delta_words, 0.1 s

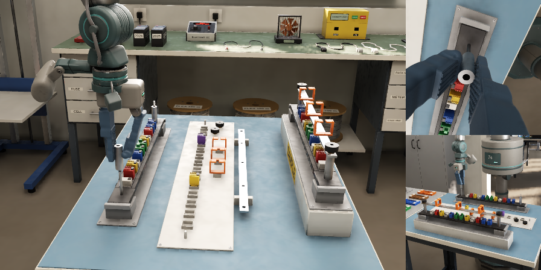R -170 376 827, -1 100 0, -100 -1 6, 15. Base. Camera 504, 0 38 93, 100 -1 0

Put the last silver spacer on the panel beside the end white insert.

R down 5 tipaway 0 close 15 B500500500
